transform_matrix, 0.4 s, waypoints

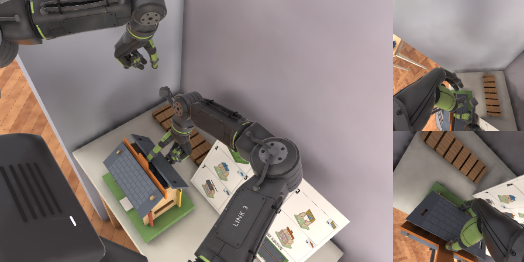R 425 5 936, -68 40 -62, 52 -33 -79, 85, tips 15 -3 124, 24 97 125, 7 98 125, -10 43 56, -22 42 51. L 529 81 1202, 19 -31 -93, -5 -95 31, 21, tips 15 -29 125, 24 -65 126, 7 -65 125, -10 -40 66, -22 -39 59. Base. Camera 7 -214 1744, 56 16 -81, 36 -93 7
right matrix: 0.519 0.522 -0.676 0.425 0.854 -0.332 0.400 0.005 -0.016 -0.786 -0.619 0.936; gripper: 0.085; thumb: 0.015 -0.003 0.124; index: 0.024 0.097 0.125; middle: 0.007 0.098 0.125; ring: -0.010 0.043 0.056; little: -0.022 0.042 0.051
left matrix: 0.981 -0.046 0.186 0.529 0.014 -0.951 -0.309 0.081 0.192 0.306 -0.933 1.202; gripper: 0.021; thumb: 0.015 -0.029 0.125; index: 0.024 -0.065 0.126; middle: 0.007 -0.065 0.125; ring: -0.010 -0.040 0.066; little: -0.022 -0.039 0.059
base: 0.000 0.000 0.000

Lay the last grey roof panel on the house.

right matrix: 0.512 0.489 -0.706 0.425 0.859 -0.302 0.414 0.005 -0.010 -0.818 -0.575 0.938; gripper: 0.090; thumb: 0.015 -0.007 0.124; index: 0.024 0.100 0.126; middle: 0.007 0.101 0.125
left matrix: 0.981 -0.046 0.187 0.529 0.014 -0.951 -0.309 0.081 0.192 0.305 -0.933 1.202; index: 0.024 -0.065 0.125; ring: -0.010 -0.040 0.065; little: -0.021 -0.039 0.059
